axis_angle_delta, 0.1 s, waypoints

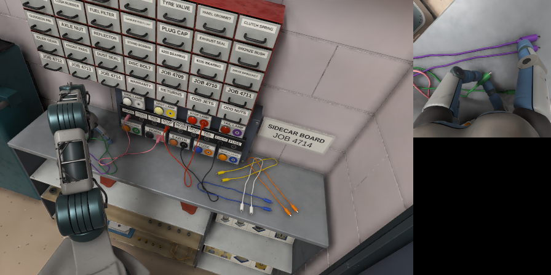R 582 420 733, 7 1 -100, 98 20 7, 8, tips 0 -14 156, 101 0 155, 0 14 157, -97 0 156. Base. Camera -96 -232 1644, 70 12 -70, 30 -94 14

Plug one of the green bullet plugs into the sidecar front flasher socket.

position: -1.5 4.8 1.0; rotation: -0.32 -0.75 -0.58 0.5; gripper: 0.0; thumb: 0.0 0.9 -0.5; index: -0.3 0.0 0.1; middle: 0.0 -1.7 -0.9; ring: 0.0 0.0 -0.1
base: 0.0 0.0 0.0
